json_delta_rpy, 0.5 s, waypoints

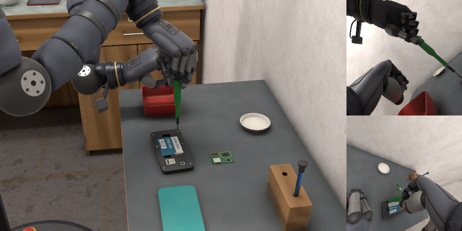R 458 -39 1019, -1 -11 -99, 94 -35 3, 3, tips 15 35 124, 16 59 125, 6 45 63, -10 43 56, -22 42 50. L 460 77 962, 84 25 -49, -51 3 -86, 0, tips 21 -44 80, 18 -48 125, 6 -43 74, -10 -40 67, -22 -39 60. Base. Camera 509 -868 1489, -6 83 -56, 100 7 -1

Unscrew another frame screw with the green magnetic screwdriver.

{"right": {"position": {"x": 0.5, "y": -1.2, "z": -2.0}, "rotation": {"roll": -0.1, "pitch": 0.3, "yaw": 29.8}, "grip": 0.00, "thumb": {"thumb_x": 1.8, "thumb_y": 18.1, "thumb_z": -6.2}, "index": {"index_x": 3.0, "index_y": -17.8, "index_z": -6.9}, "middle": {"middle_x": -0.1, "middle_y": 0.1, "middle_z": 0.0}, "ring": {"ring_x": -0.3, "ring_y": -0.6, "ring_z": -0.3}, "little": {"little_x": 0.4, "little_y": 0.0, "little_z": 0.0}}, "left": {"position": {"x": 0.3, "y": -0.4, "z": -0.1}, "thumb": {"thumb_x": 0.1, "thumb_y": 0.3, "thumb_z": -0.5}, "index": {"index_x": -0.4, "index_y": 0.3, "index_z": -0.3}, "middle": {"middle_x": 0.0, "middle_y": 0.2, "middle_z": 0.5}, "ring": {"ring_x": 0.0, "ring_y": 0.0, "ring_z": -0.1}, "little": {"little_x": 0.3, "little_y": -0.2, "little_z": 0.1}}, "base": {"forward": 0.2, "left": -0.1, "turn_left": 0.0}}
